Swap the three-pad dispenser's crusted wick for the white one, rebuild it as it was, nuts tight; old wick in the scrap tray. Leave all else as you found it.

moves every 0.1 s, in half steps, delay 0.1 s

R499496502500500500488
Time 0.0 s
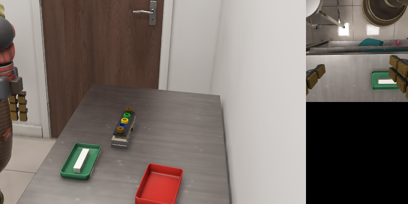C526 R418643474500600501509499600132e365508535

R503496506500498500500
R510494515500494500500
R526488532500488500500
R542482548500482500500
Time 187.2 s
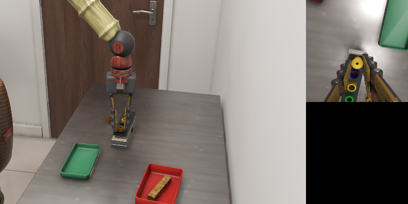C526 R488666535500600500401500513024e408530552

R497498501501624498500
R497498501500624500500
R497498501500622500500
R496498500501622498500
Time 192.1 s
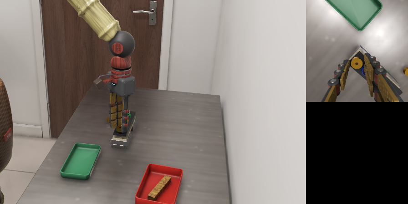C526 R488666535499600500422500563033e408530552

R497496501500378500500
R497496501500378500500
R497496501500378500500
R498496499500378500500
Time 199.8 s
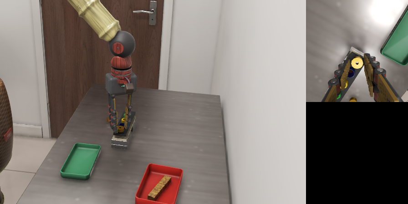C526 R488666535499600500427500431032e408530552

R498496499500426500500
hold
hold
R497498501500500500500
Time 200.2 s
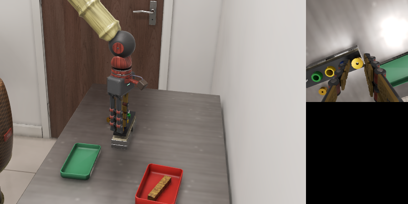C526 R488666535499600500453500412031e408530552

hold
hold
hold
hold
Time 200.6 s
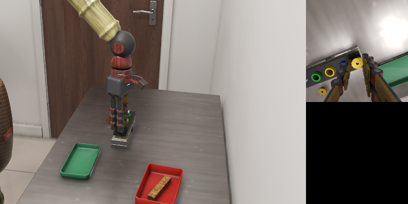C526 R488666535499600500453500412024e408530552

hold
R497498501501550498500
R497498501501598498500
R497498501500620500500
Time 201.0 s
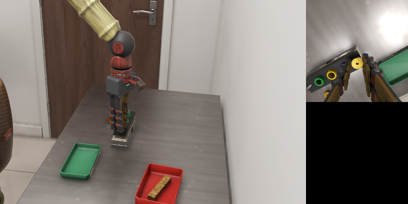C526 R488666535500600500420500441024e408530552

R497498501502622501500
R497498501500622500500
R497498501500622500500
R497498501500622500500
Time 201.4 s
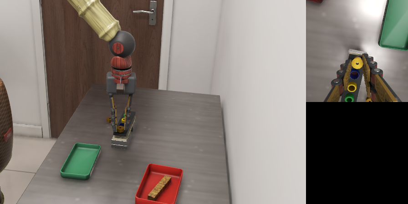C526 R488666534499600500403500524024e408530552

R497498501501624498500
R497498501501624498500
R497498501501622498500
R497498501502622501500
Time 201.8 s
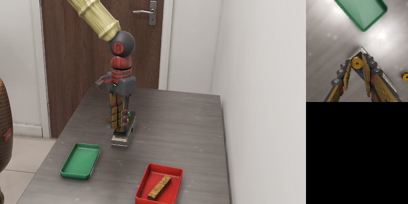C526 R488666534500600500457500590024e408530552

R497496501502622501500
R497496501501622498500
R497498501501624498500
R499498502501624498500
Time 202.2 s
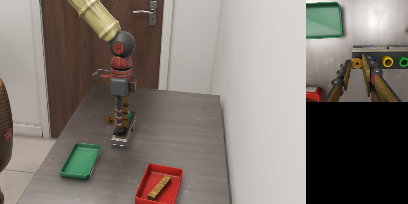C526 R488666534500600500533500594024e408530552

R499498502500622500500
R499496502500622500500
R499496502501622498500
R499496502501622498500
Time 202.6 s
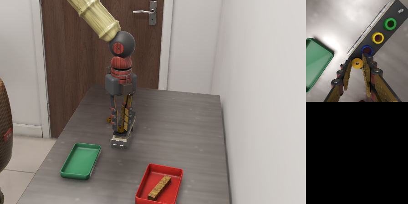C526 R488666534499600500597501524024e408530552

R499496502501622498500
R499496502501624498500
R499496502501624498500
R499496502501622498500
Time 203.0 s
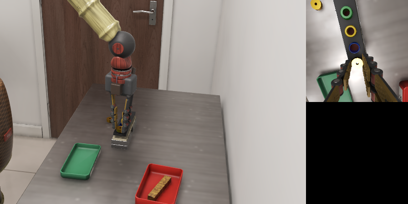C526 R488666535499600500586501449024e408530552

R499496502499622497500
R499496502498622499500
R499496502500614500510
R497496501501574498509
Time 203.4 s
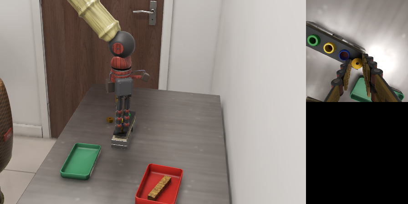C526 R488666535499600500510500400024e408530552

R497496501501530498500
hold
R498498499
hold
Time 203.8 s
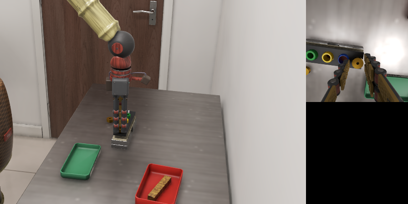C526 R488666535500600500504500400033e408530552

hold
hold
R497496501498450499500
R497496501498402499500
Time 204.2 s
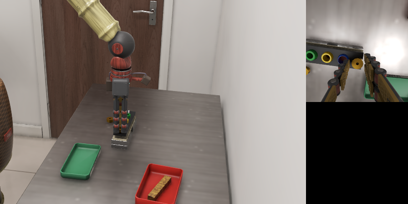C526 R488666535500600500527500404033e408530552

R497496501500380500500
R498496499500378500500
R496498498500378500500
R496498498499378502500
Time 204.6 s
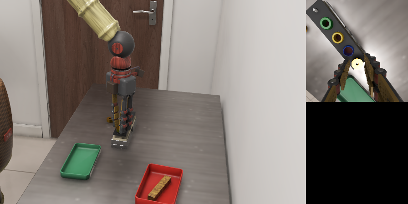C526 R488666535500600500591500459033e408530552

R496496498499378502500
R500496500500376500500
R498496499500376500500
R498496499500378500500
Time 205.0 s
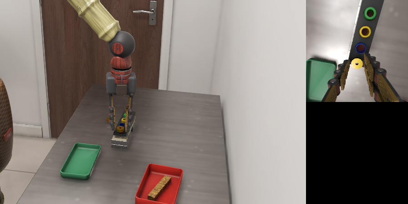C526 R488666535500600500594500535033e408530552

R498496499500378500500
R498496499500378500500
R497498501500378500500
R497498501500378500500
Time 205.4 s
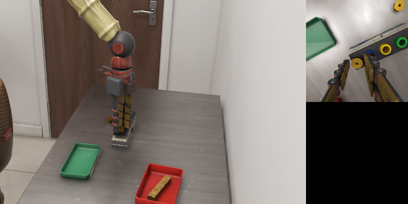C526 R488666535500600500522500598033e408530552

R498496499500378500500
R498496499500378500500
R498496499500378500500
R497498501500378500500
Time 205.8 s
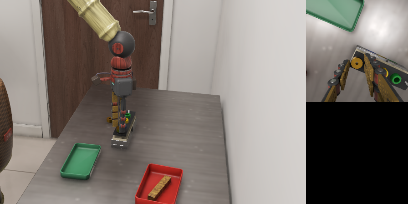C526 R488666534499600500438499579033e408530552

R500496500500378500500
R500496500500378500500
R498496499500378500500
R497496501500378500500
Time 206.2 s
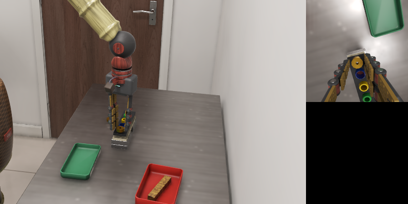C526 R488666535499600500401499513033e408530552

R497496501501376498500
R497496501501376498500
R497498501498378499500
R497498501498386499486
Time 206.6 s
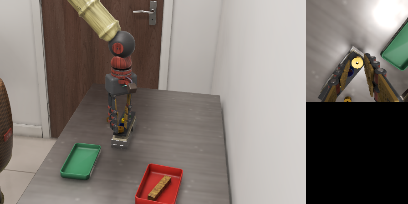C526 R488666535500600500435500424033e408530552

R497496501500426500500
hold
hold
R498498499
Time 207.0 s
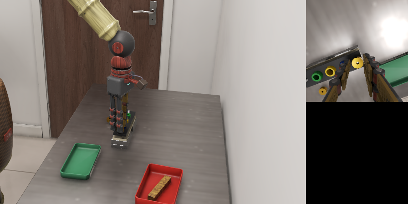C526 R488666535500600500453500412025e408530552

hold
hold
hold
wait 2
R498498499500548500500
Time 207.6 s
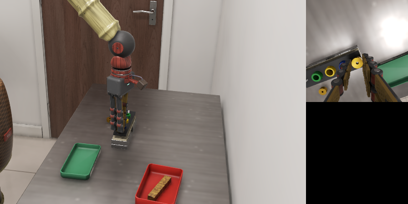C526 R488666535500600500450500413024e408530552

R498498499500598500500
R498498499500620500500
R498498499500622500500
R498498499500622500500
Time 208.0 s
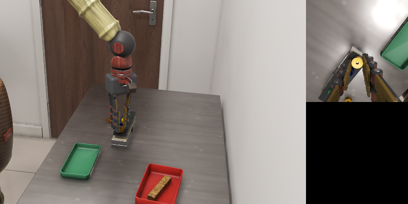C526 R488666535499600500405499470024e408530552

R497498501500622500500
R497498501500622500500
R497498501500624500500
R496498500501624498500
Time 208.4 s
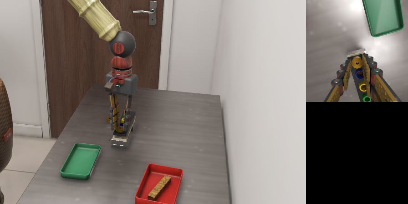C526 R488666534499600500423499564024e408530552

R496498500501622498500
R497498501500622500500
R497498501500622500500
R496498503500622500500
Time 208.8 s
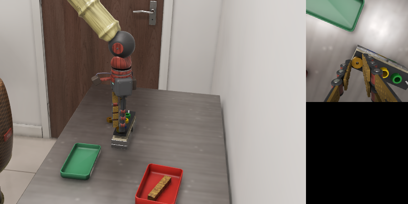C526 R488666534500600500489500599024e408530552

R496498503501622498500
R496498503503624499500
R496498503503624499500
R496498503502622501500
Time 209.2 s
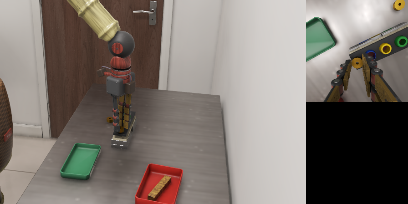C526 R488666534500600500570500571024e408530552

R498498504500622500500
R498498504501622498500
R498498504501622498500
R499498502501622498500
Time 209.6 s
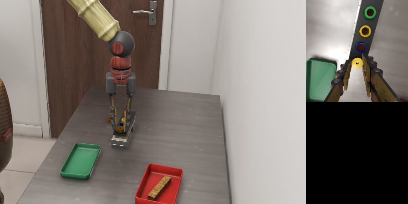C526 R488666534500600500598500480024e408530552

R499498502501622498500
R499498502501624498500
R499498502501624498500
R499498502501622498500
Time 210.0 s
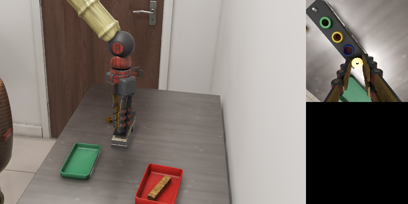C526 R488666535500600500546500411024e408530552

R499498502500614500510
R499498502500574500509
hold
R498498499501504498500
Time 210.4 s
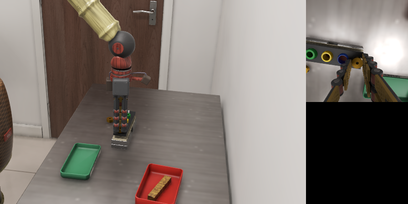C526 R488666535500600500504500400025e408530552

hold
hold
R497496501
hold
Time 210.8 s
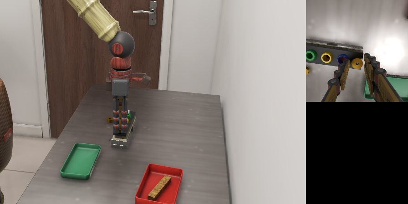C526 R488666535500600500504500400033e408530552

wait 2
R498496499500452500500
R498496499500404500500
R498496499500382500500
R497496501500380500500
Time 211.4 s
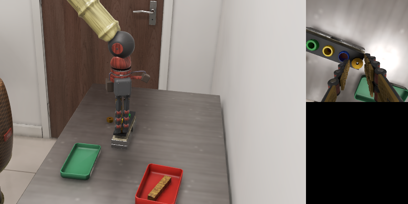C526 R488666535500600500546500411033e408530552

R497496501500378500500
R498496499498380499500
R498498499498380499500
R498498499500380500500
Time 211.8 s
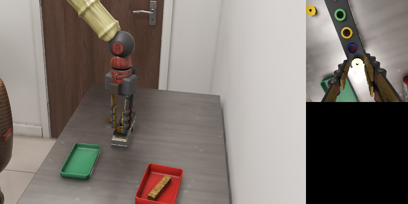C526 R488666535500600500598500478033e408530552

R496498498500380500500
R498496499500380500500
R497496501500378500500
R497496501500378500500
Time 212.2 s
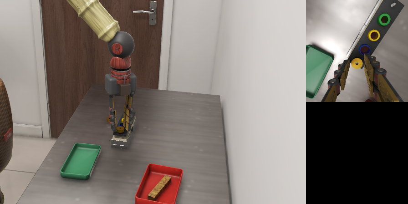C526 R488666535500600500579500561033e408530552

R498498499500380500500
R498498499498380499500
R498496499498380499500
R498496499500380500500
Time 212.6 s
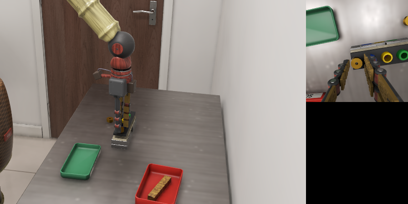C526 R488666535500600500504500600033e408530552

R498496499500380500500
R498498499500380500500
R497496501498380499500
R497496501498388499488
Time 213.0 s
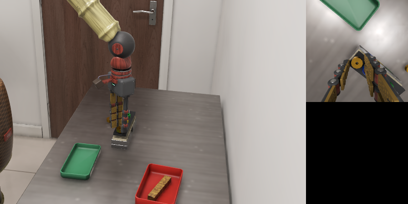C526 R488666534500600501427499568033e408530552

R497496501500428500500
R498498499500472500500
hold
R498496499500500500500
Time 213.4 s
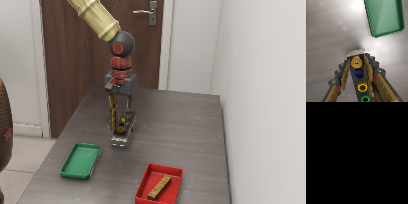C526 R488666535500600500405500531026e408530552

hold
hold
R497496501500500500496
hold
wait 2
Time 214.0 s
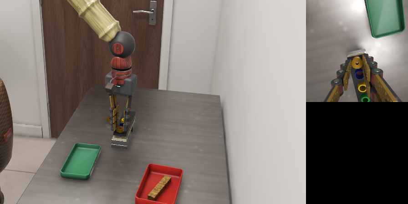C526 R488666534499600500405499531025e408530552

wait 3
R497496501500544500500
R497496501500588500500
R497496501500608500500
R497496501500610500500
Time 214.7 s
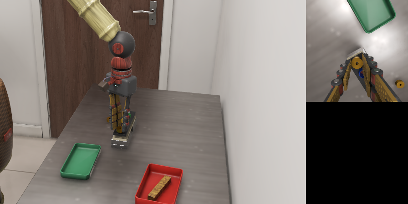C526 R488666534499600500431500573025e408530552

R497496501501610498500
R497496501501610498500
R497496501500610500500
R499496502500602500500
